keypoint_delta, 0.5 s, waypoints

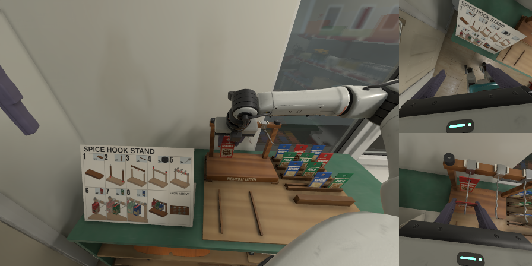R 118 377 453, 3 87 48, 100 0 -5, 58. L -303 107 135, 0 100 0, 87 0 50, 128. Base. Head -30 36. Camera 1386, 0 59 81, 100 0 0

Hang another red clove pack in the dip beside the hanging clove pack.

R502505543491500502511500501 L501500501500499499500499499 B500500500 E501500
